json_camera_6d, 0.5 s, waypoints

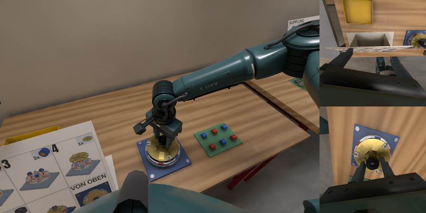R 11 118 533, 0 70 71, -77 -45 45, 43. L -361 -1 260, 1 70 71, 99 -12 10, 110. Base. Head -8 45. Camera 566, 0 -70 -71
{"right": {"position": [0.011, 0.118, 0.533], "rotation": [-0.637, 0.547, -0.543, -0.771, -0.453, 0.448], "gripper": 0.043}, "left": {"position": [-0.361, -0.001, 0.260], "rotation": [-0.152, -0.702, 0.696, 0.988, -0.116, 0.099], "gripper": 0.110}, "base": [0.000, 0.000, 0.000], "head": [-0.136, 0.789]}

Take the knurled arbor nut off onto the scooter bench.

{"right": {"position": [0.012, 0.118, 0.533], "rotation": [-0.933, 0.256, -0.254, -0.360, -0.663, 0.656], "gripper": 0.000}, "left": {"position": [-0.361, -0.001, 0.260], "rotation": [-0.152, -0.702, 0.696, 0.988, -0.116, 0.099], "gripper": 0.110}, "base": [0.000, 0.000, 0.000], "head": [-0.135, 0.789]}
